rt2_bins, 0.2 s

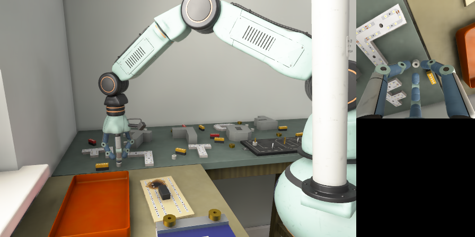R 521 281 36, 0 0 -100, -4 100 0, 26, tips 0 -21 147, 18 11 147, -19 11 147. Base. Camera -205 687 381, 70 -66 -25, -69 -73 0

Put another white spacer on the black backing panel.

0 128 128 117 128 128 128 208 128 128 128 128 128 128 128 128 128 128 128 128
